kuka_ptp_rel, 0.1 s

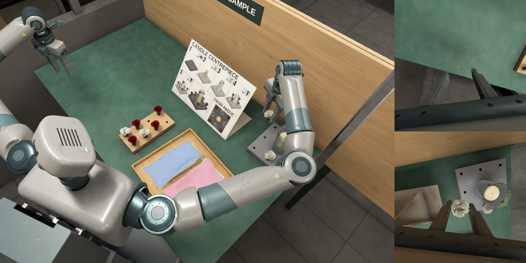R joints 98 53 -80 79 -88 107 -110, 652 -447 189, 0 1 -100, -69 -72 0, 46. L joints 109 72 -82 107 -76 112 -142, 487 472 239, 0 0 -100, 0 -100 0, 61. Torso joints 590. Base. Camera -76 -408 1078, 50 20 -84, 39 -92 1

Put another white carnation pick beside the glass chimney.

R: PTP_REL {A1 0.12, A2 -0.71, A3 -0.04, A4 -3.50, A5 -0.74, A6 -0.37, A7 -3.18}
R: GRIP(42.9)
